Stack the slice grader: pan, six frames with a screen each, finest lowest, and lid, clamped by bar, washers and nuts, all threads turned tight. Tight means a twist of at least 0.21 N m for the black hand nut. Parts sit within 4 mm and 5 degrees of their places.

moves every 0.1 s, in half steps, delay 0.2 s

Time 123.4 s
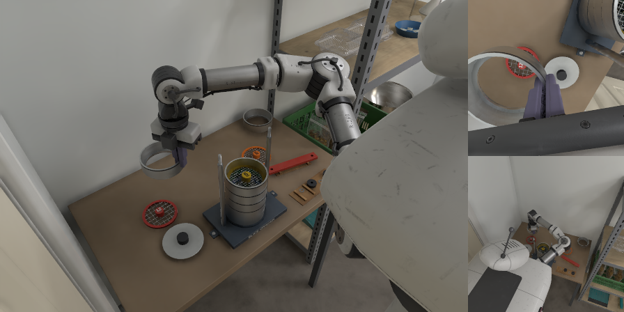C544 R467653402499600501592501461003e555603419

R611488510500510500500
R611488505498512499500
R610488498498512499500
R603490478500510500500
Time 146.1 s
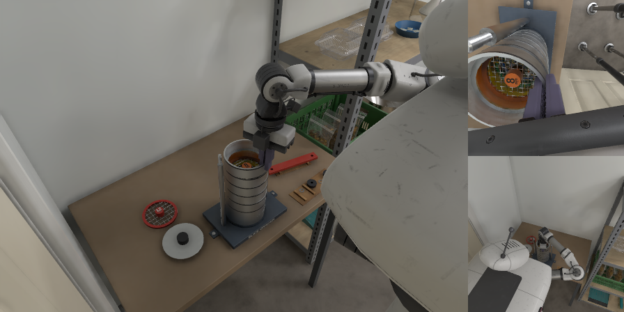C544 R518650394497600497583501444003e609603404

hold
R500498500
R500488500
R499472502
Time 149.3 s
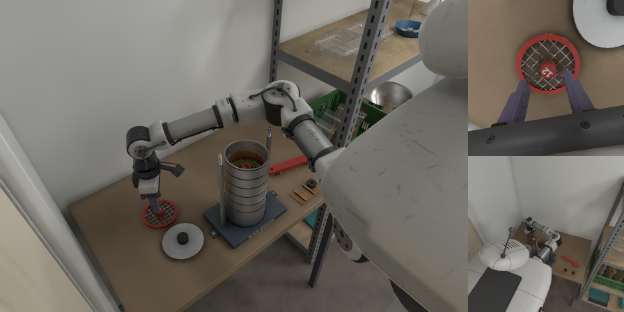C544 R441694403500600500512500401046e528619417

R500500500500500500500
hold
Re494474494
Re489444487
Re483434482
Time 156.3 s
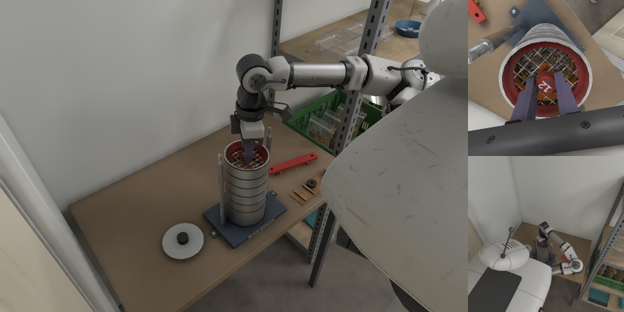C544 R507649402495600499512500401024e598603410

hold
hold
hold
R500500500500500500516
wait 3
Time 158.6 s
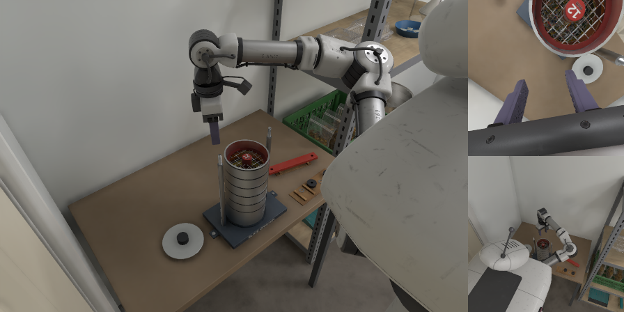C544 R485640412505600500511499401052e573595416

R453566436502500492500
R461574438500500491500
R464578440500500491500
R467580443502500492500
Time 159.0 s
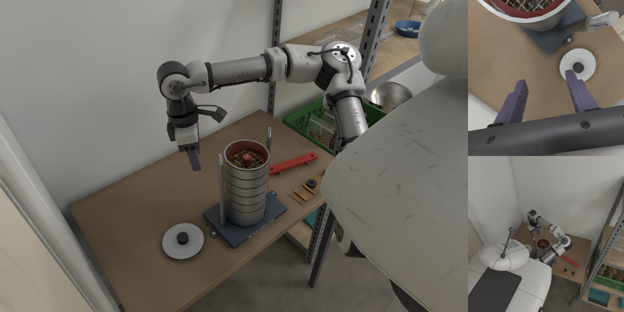C544 R473652399512599501511500401052e556595417

R469582444501500494500
R471582444499500493500
R472584446499500493500
R476586455501500494500
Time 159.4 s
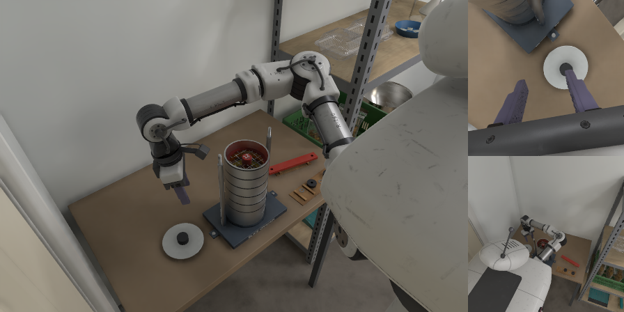C544 R466669387518598502511500401052e541601417

R483578468502500496500
R491564484501500498500
R495546493
R499528497
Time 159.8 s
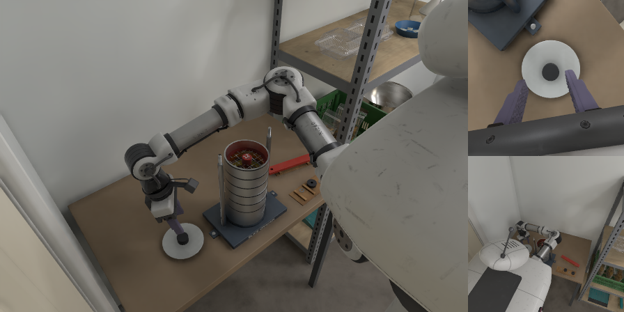C544 R461687378522597502511500401052e528609415

R498514499
hold
hold
hold
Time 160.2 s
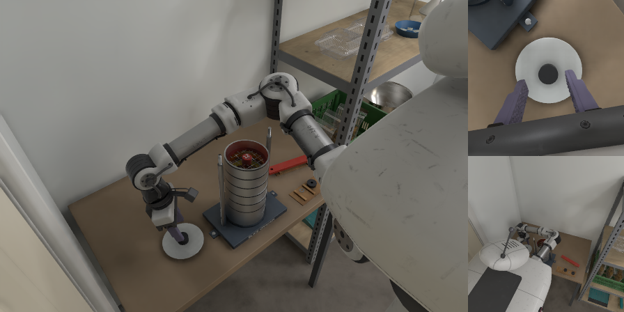C544 R461692378522597502511500401052e526613415

Re499490497
R503500499e494466490
Re489444483
Re486436476
Re485438474
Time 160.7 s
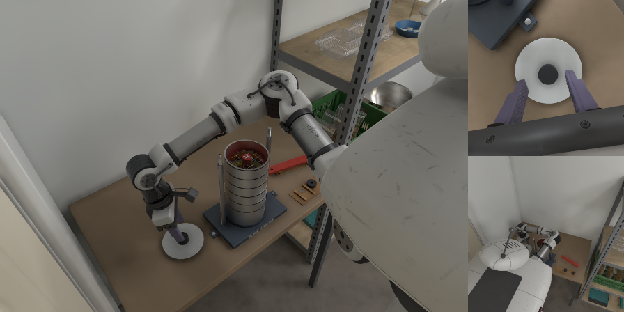C544 R461693378522597502511500401052e525610414

Re486444472
hold
Re495488493
hold
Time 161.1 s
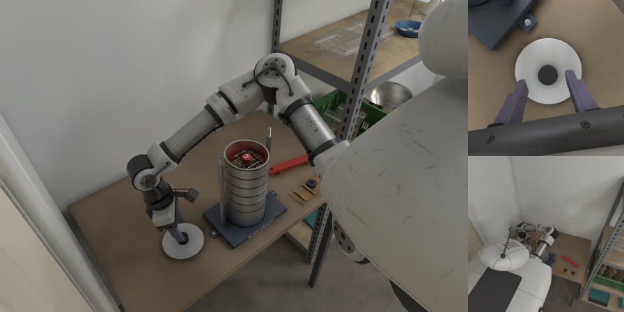C544 R461692378522597502511500401052e522597409

hold
hold
R502514501e500524509
R503528499e500542516
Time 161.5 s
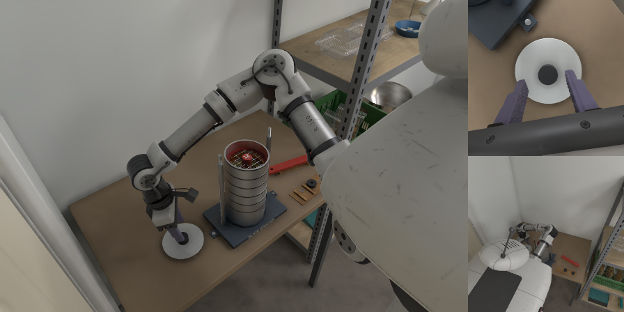C544 R461692378522598502511500401052e522595408

R501538498e496538512
R501538498501498498500e490530506
R501532498e490520501
R500522500500500500500
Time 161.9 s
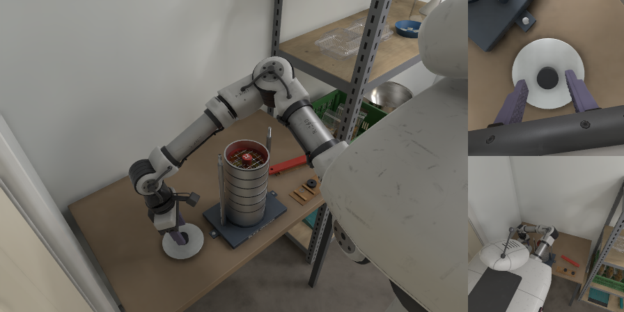C544 R461697378522597502511500401052e522601410

R500510500
hold
hold
R500500500500500500460
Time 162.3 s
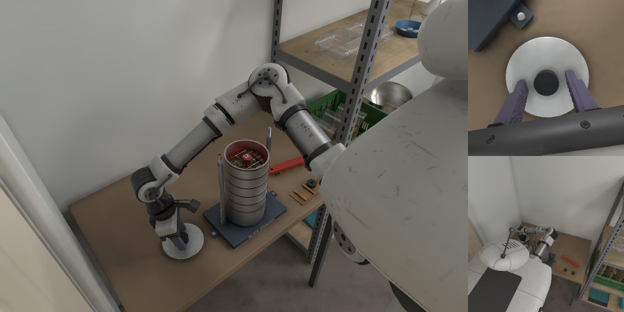C544 R461702377523597502512500401052e520604411

R500500500500500500460
R500500500500500500460
R500500500500500500460
R500500500500500500468
hold
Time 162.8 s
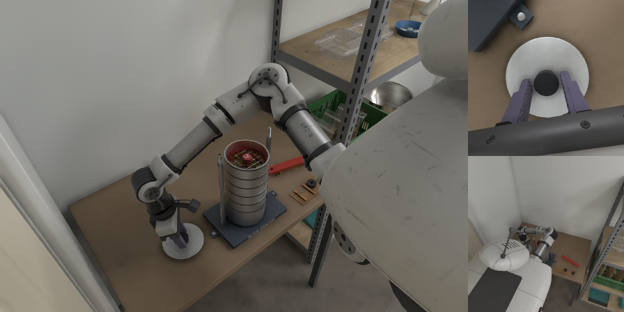C544 R461702377523597502512500401032e520604411

hold
hold
R500488500
R500470500
R501442503
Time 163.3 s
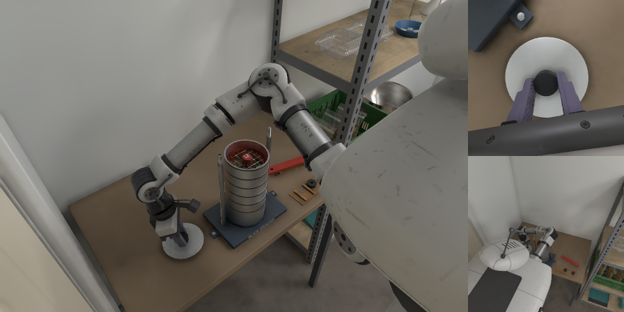C544 R462702377523597502512500401031e520605411

R501418507e530480507
R502402517e542498518
R505398532e545496518
R507398542e544494515
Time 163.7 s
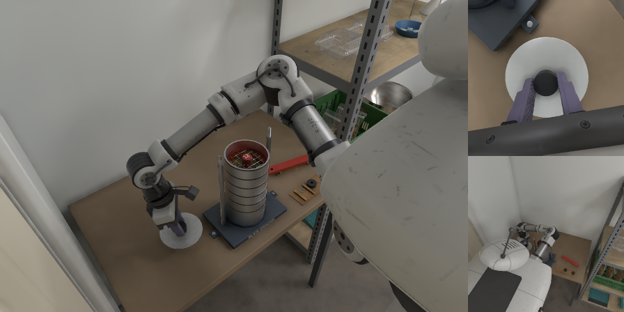C544 R462688378522597503512500401031e524600411

R507398545e542492511
R509398546e537480504
R510398549
R512402550
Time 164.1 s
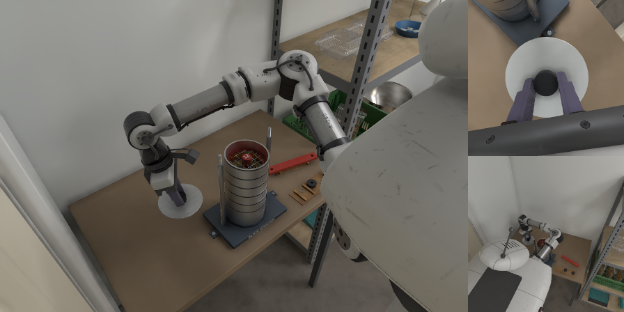C544 R463666387522597502512500401031e534599414

R515404552
R526410557
R541422563
R556440569
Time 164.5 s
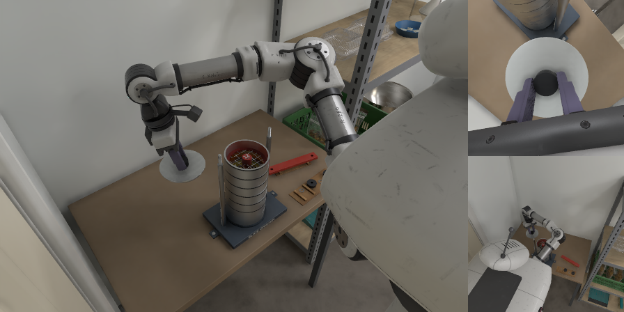C544 R467645398523597502512500401031e541591413

R569460569
R579478563500500500500
R586492551
R583498520
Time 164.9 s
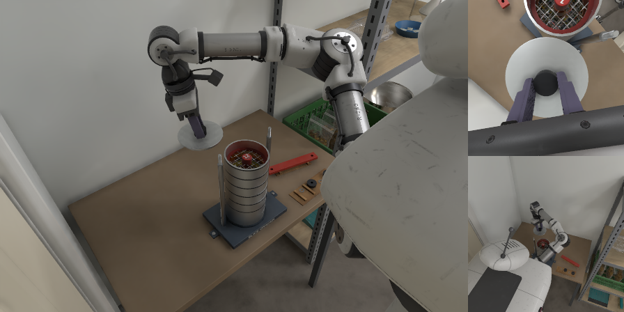C544 R480633412523597502511500401031e554586413

R574502485
R555508466
R538514464
R521516475
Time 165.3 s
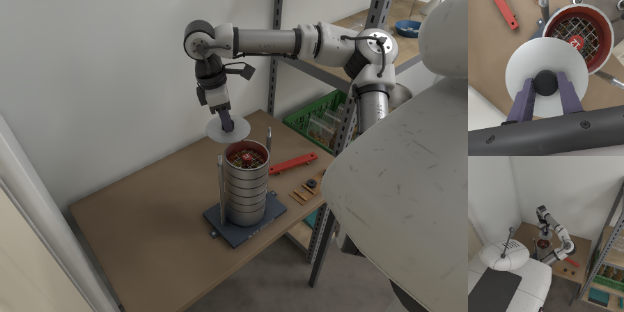C544 R497633414523597503512500401031e571586412

R506516489
R501510498
hold
hold
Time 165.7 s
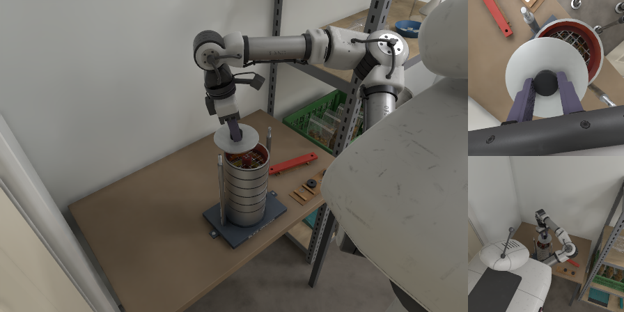C544 R500637410523597502512500401031e577587411

hold
R506500489
R515502481
R526502469
R530506462
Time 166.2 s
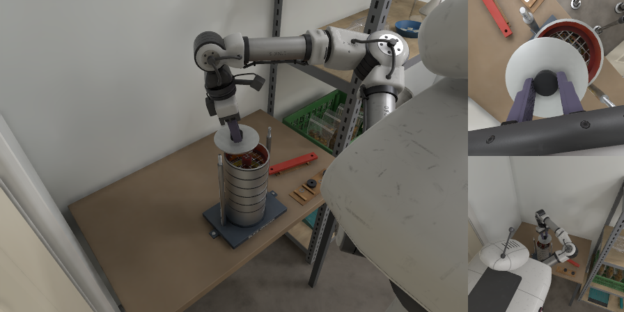C544 R501637409523597502511500401031e577587411

R523512469500500500500
R511518483
R503518495
R501516498
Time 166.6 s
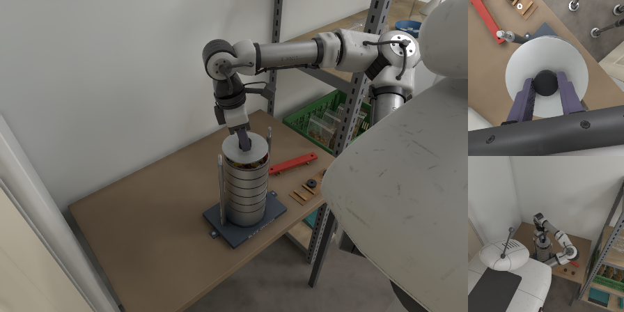C544 R506638403523597503512500401031e582587410

R501514498
R499512497
hold
hold
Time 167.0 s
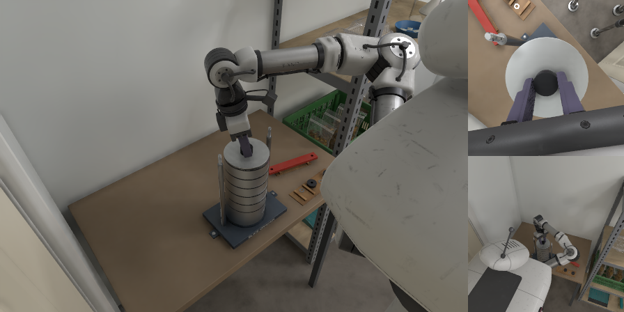C544 R507643401523597502512500401031e583588410

hold
R500502500500500500517
hold
hold
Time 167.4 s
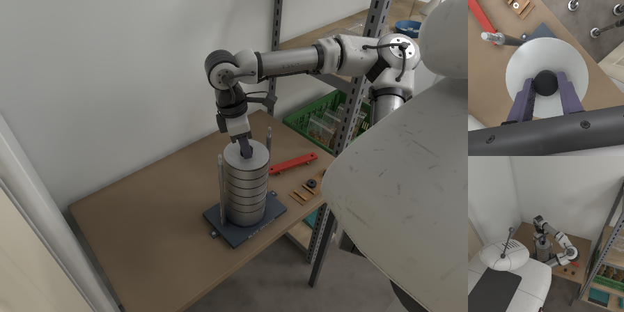C544 R507643401523597502512500401031e583589411

hold
hold
hold
hold
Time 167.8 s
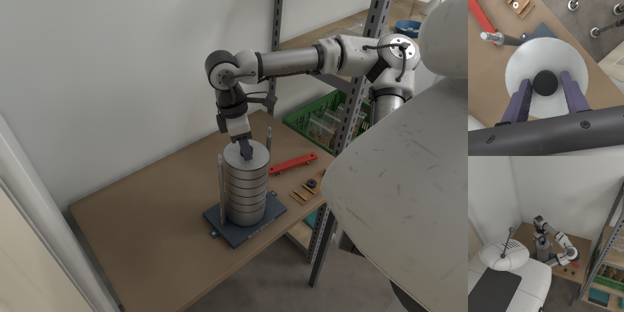C544 R507643401522597502512500401047e583589411

hold
R499492502
R499480502501502498500
R490472506500504496500
R475474513500506491500
R450484525501506489500
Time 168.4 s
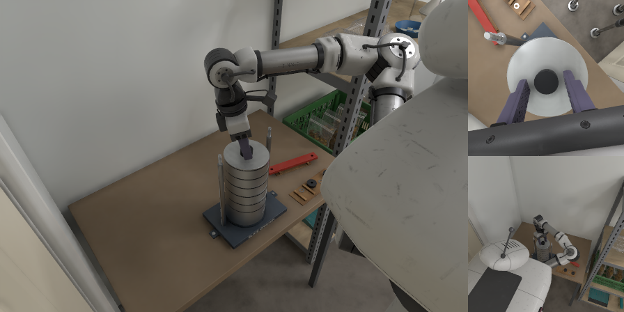C544 R506642401523597502512500401048e582588410

R426496540502506488500
R414510545500508487500
R414520542501510485500
R430538528502510480500
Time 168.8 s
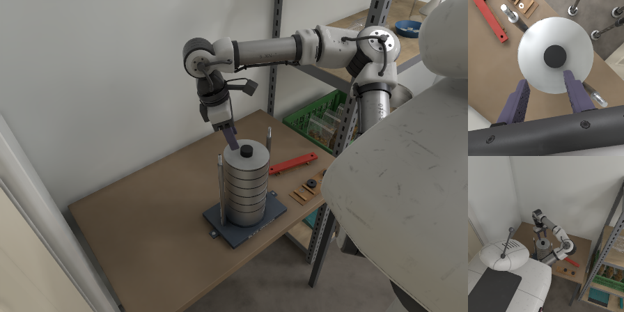C544 R496638407530595502507500400048e568585412

R454560509502510476500
R477582492501510473460
R492596477502510471500
R503604470500508470500
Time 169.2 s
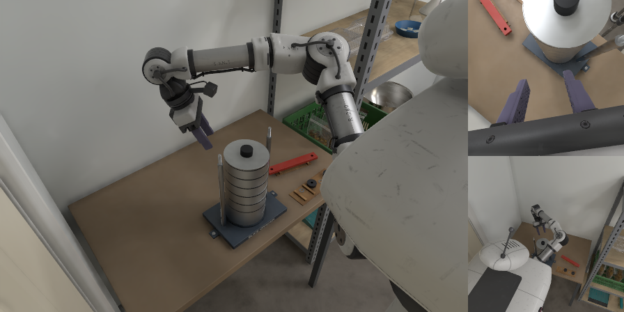C544 R482645413544590499499499400048e546590413

R507606470498508474500e443536496
R511606472498508478500e454534496
R515602476500506487500e470546504
R517594482499502493500e488550509
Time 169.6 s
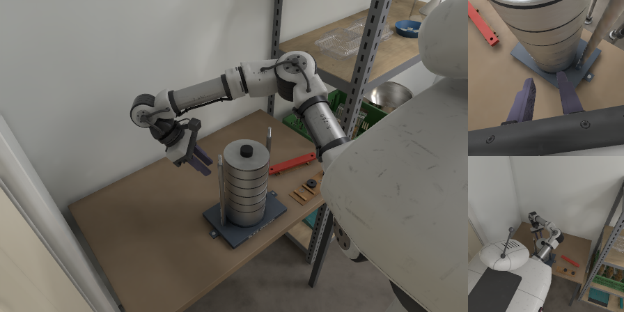C544 R481667407562579495491500400023e532600414

R517578486
R512554491
R507532495
R505516498
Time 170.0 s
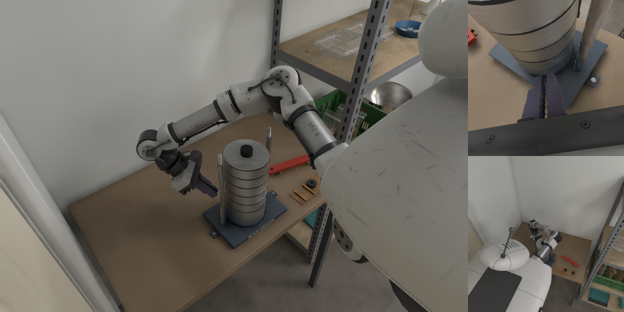C544 R485687403567574493489500401005e528609415

hold
hold
hold
R509500500
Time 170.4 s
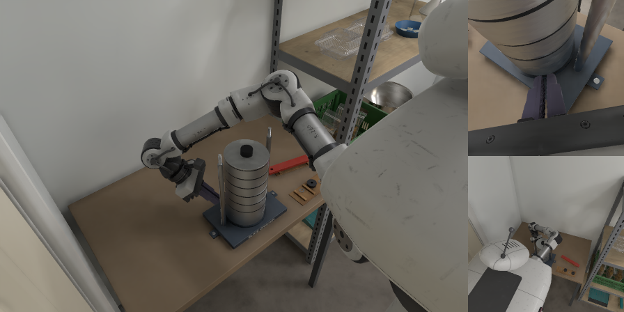C544 R486692403567574493489500401005e528612416

R516498500
R517498498
R513498498
R511500501
R509500500
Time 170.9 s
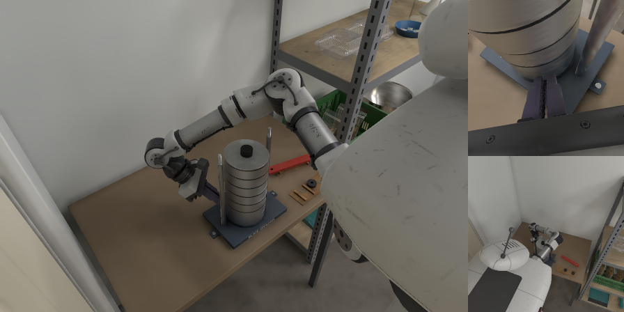C544 R488692402567574493489500401005e530611416

R509500500
R510500499
R507502499
R507506499
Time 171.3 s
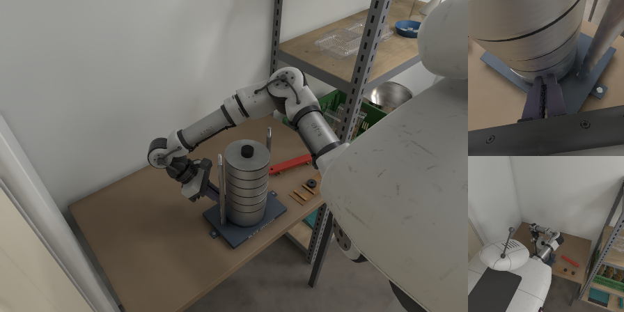C544 R490692402567574493489500401005e532610417

R505508498
R504508500
R503506499
hold
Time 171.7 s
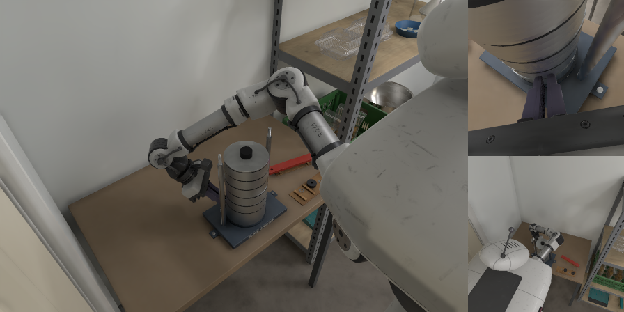C544 R490692402566574493489500401005e532611417

R501502498500500500500
hold
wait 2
R491496500499500502500
R479490500500500504500
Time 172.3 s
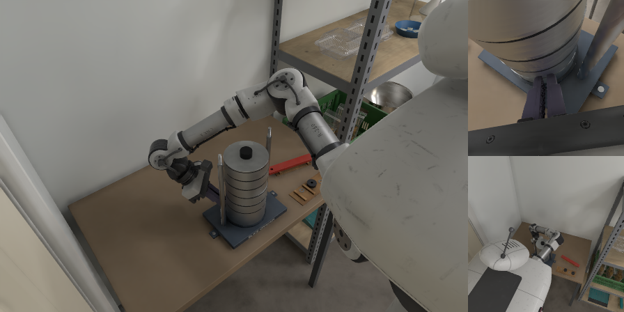C544 R490693403566574493489500401005e531611417

R472478501501500507500
R474464502501500512500
R483438502502500517500
R496416500503502520500
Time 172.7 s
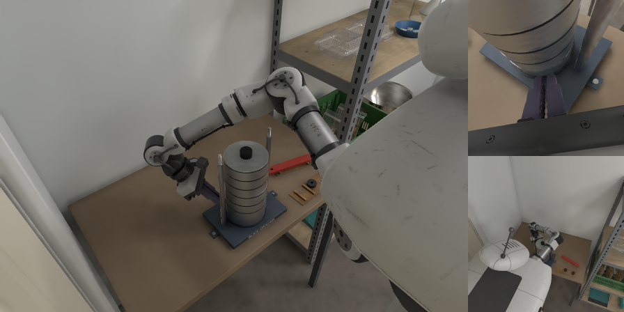C544 R486690403563577493489500401005e530610416

R501404498503502520500
R501404498501500519500
R500420500500500516500
R500440500501500512500
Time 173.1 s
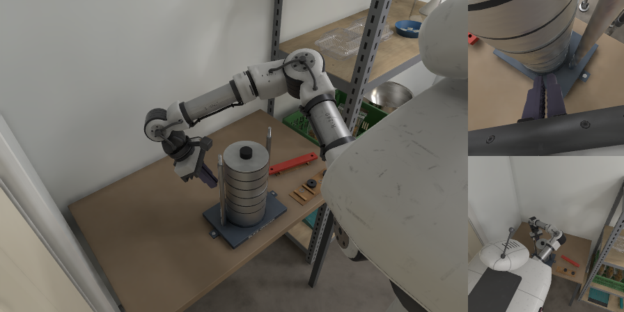C544 R484672402551586495489500401005e539599416

R500464500501500507500
R500480500500500504500
R500492500
hold
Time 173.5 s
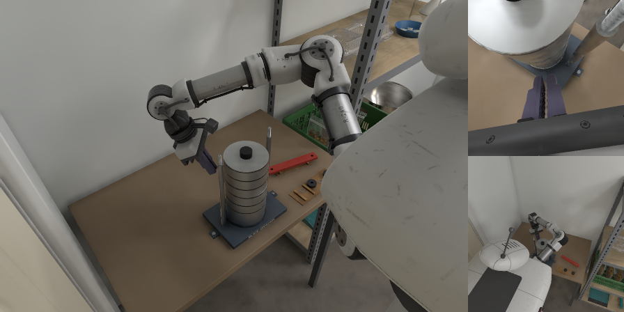C544 R484660402544590495489500401005e546590414

hold
R495498513502498501540
R491498529501496503540
R485498553500494504540
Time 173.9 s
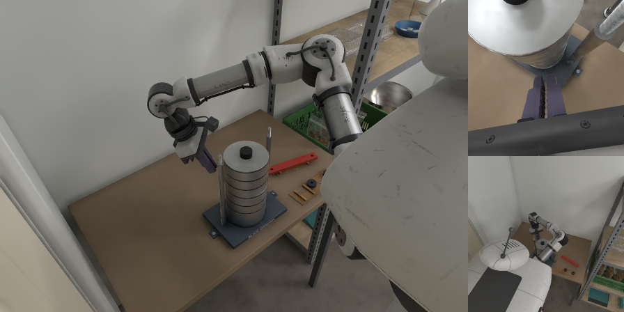C544 R484660403544590495489500401005e547590414

R483498577500490509540
R497502594501486512540
R521506600501484512528
R548508592501482512500
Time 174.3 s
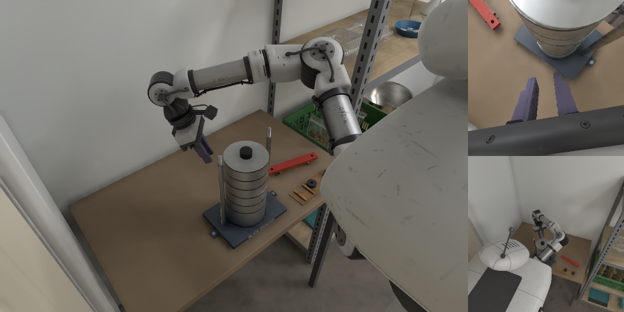C544 R481659416539592498495500400029e547592414

R567512582501484514500
R579516572500484513500
R583520565500484513500
R588524557501484512500
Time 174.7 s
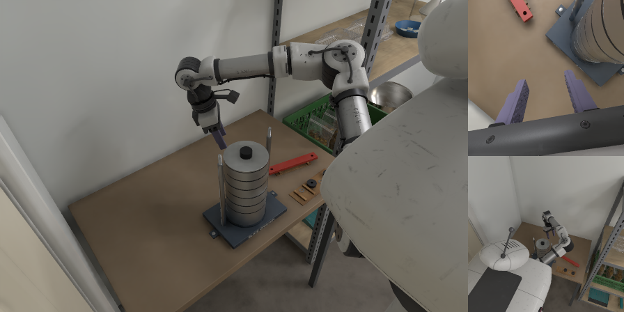C544 R493661435531595502507500400050e560594416

R591528547499484511500
R595534535498484512500
R595538526498484512500
R596540516496486512500
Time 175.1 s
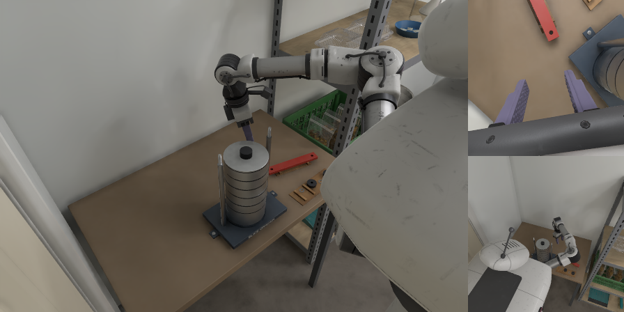C544 R512667446522597504520500402050e580597415

R596544507496486512500
R588554502497486510500
R573560499497486510500
R547560498497488510500
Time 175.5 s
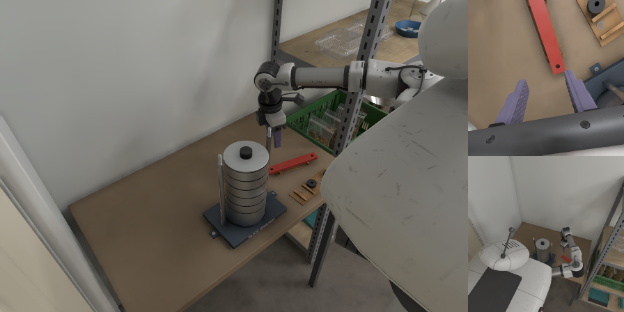C544 R533676449513599504531500405050e602603408

R523554499498490508500
R507538499498494504500
R503522499
R500508500500498500500
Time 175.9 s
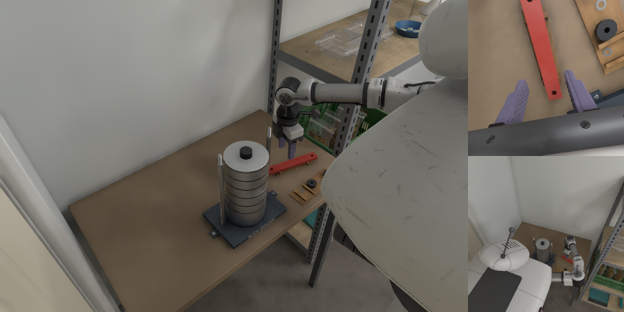C544 R542688449507600503539500408050e614611403

hold
R500500500
hold
R500502500
R500510500
R500520500
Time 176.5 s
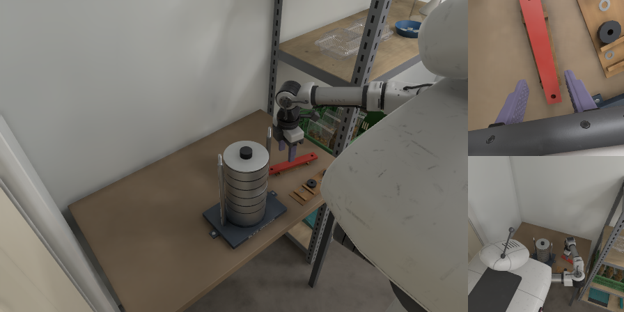C544 R542690449507600503540500408050e614612403

R502538501
R504550500
R503546499
R501536498
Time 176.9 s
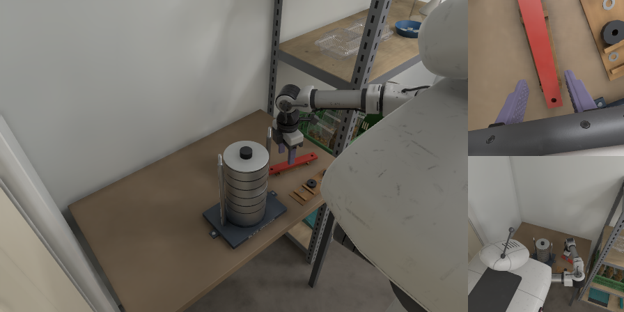C544 R542695449507600503540500408050e614615403

R500524500
R500516500
hold
R500502500
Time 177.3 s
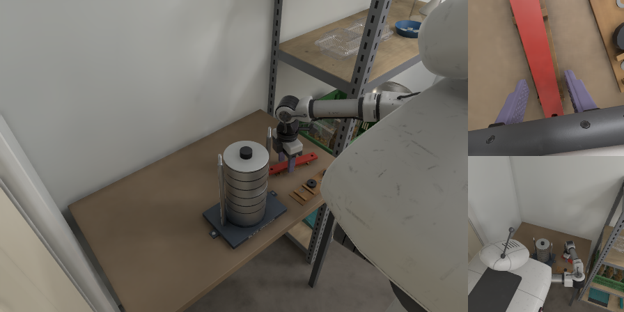C544 R543703449507600503540500408050e613619404

R500500500500500500460
R500500500500500500460
R500500500500500500460
hold
R500500500500500500463
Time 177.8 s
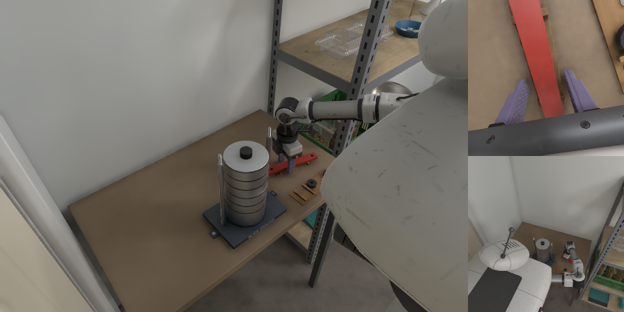C544 R543704449507600503540500408050e613619404

hold
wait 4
R500488500
R500472500
R497444496500498500500
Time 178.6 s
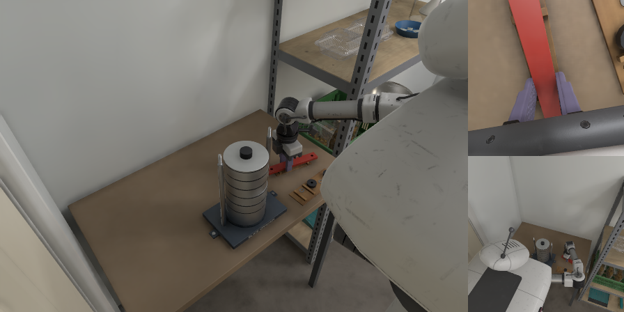C544 R543704449507600503540500408027e613619404

R493422492
R482406483500496500500
R470402475500494500500
R468402471500492500500
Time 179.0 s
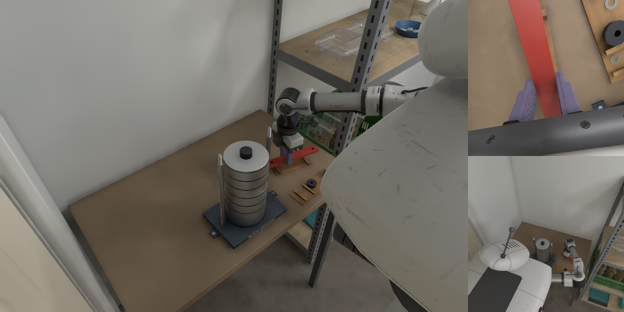C544 R542693448506600503540500409027e614613403

R467404469498492499500
R467402469498492499500
R465402468500492500500e485468499
R465402468500492500500e486486504
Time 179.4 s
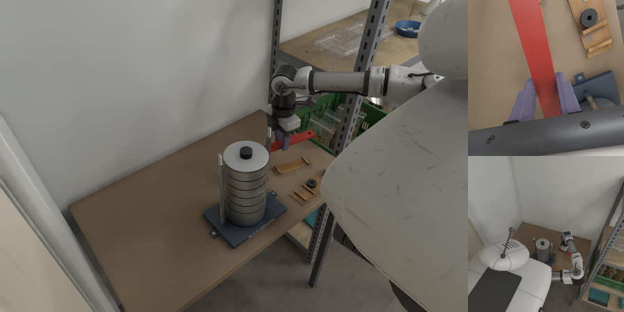C544 R535672442506600503545500411027e612602401

R467404469500492500500e479478505
R466404470500492500500
R462406466500494500500
R453414456498492499500
